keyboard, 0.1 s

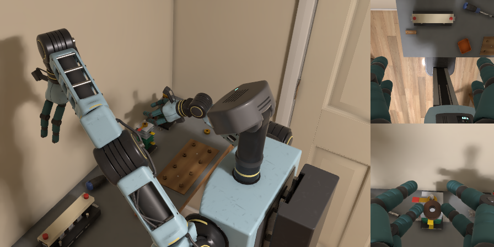R -85 1104 1376, -77 50 40, 47 0 89, 37, tips 19 -27 131, 19 27 131, -19 20 132, -19 -20 132. L -274 788 942, 0 100 0, 51 0 86, 112, tips 19 66 131, 19 -66 131, -19 -66 131, -19 66 131. Base. Camera 1302, 2 64 77, 100 -3 0

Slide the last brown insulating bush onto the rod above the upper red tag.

R> a9 f2 w4 x1
